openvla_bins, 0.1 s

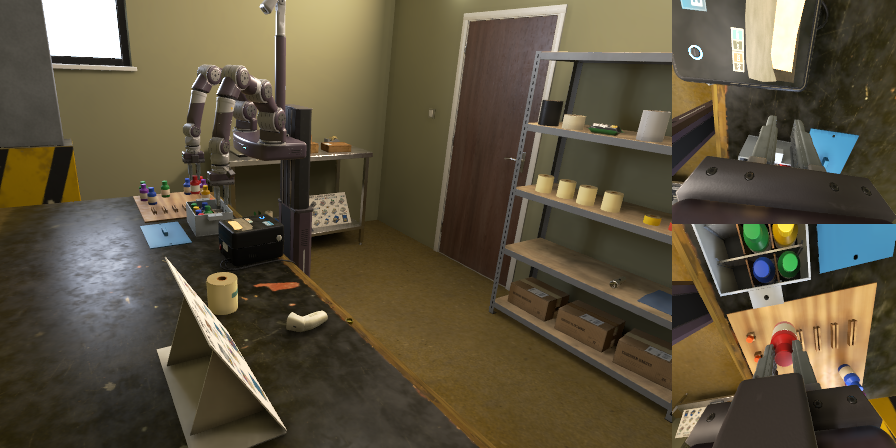R -686 -228 2183, -5 94 34, -88 12 -46, 25. L -458 -89 1804, -4 94 33, -88 12 -47, 22. Base. Camera 1622, 5 -94 -33

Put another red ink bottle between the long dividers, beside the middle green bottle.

138 134 113 128 128 128 0 128 128 128 128 128 128 60 128 128 128
